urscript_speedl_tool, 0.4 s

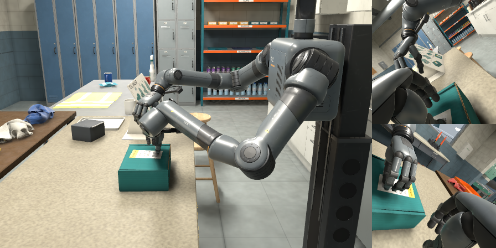R -166 404 1365, -13 98 -16, -62 -21 -76, 20, tips 17 28 124, 25 65 125, 6 65 124, -14 66 121. L -109 445 1198, -2 93 37, 13 37 -92, 31, tips 17 -23 123, 26 -71 124, 6 -70 125, -15 -71 121. Base. Camera 1325, 0 29 96, 100 0 0

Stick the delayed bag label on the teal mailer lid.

speedl(in_tool([0.002, -0.001, -0.003, 0.00, 0.00, 0.00]), a=5) # right
rq_move(201) # right
set_thumb([0.000, 0.000, 0.000]) # right
set_index([0.000, 0.000, 0.000]) # right
set_middle([0.000, 0.000, 0.000]) # right
set_ring([0.000, 0.000, 0.000]) # right
speedl(in_tool([0.000, 0.000, 0.000, 0.00, 0.00, 0.00]), a=5) # left
rq_move(172) # left
set_thumb([0.000, 0.000, 0.000]) # left
set_index([0.000, 0.000, 0.000]) # left
set_middle([0.000, 0.000, 0.000]) # left
set_ring([0.000, 0.000, 0.000]) # left
set_base([0.000, 0.000, 0.000])
